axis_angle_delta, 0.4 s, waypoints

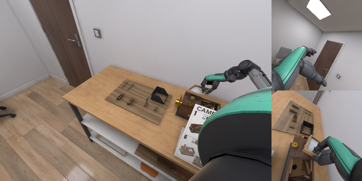R 310 -661 211, -2 2 -100, 99 12 -2, 3, tips 16 37 125, 24 54 126, 7 55 125, -10 43 56, -22 41 51. L 380 459 682, 69 -71 -15, -69 -58 -44, 96, tips 15 12 123, 21 -106 124, 4 -106 125, -13 -107 122, -28 -104 102. Base. Head -30 41. Camera 75 -43 665, 65 -37 -66, -50 -87 0

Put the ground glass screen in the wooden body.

right position: -7.5 -3.5 -0.9; rotation: 0.17 0.05 0.99 20.0; gripper: 0.0; thumb: 0.2 1.4 -0.5; index: -0.2 -0.8 -0.3; middle: -0.1 -0.8 -0.4; ring: 0.0 -0.1 0.0; little: 0.0 0.0 0.0
left position: 0.1 0.1 0.0; rotation: -0.61 0.75 0.26 0.1
base: 0.0 0.0 0.0
head: 0.1 -0.1
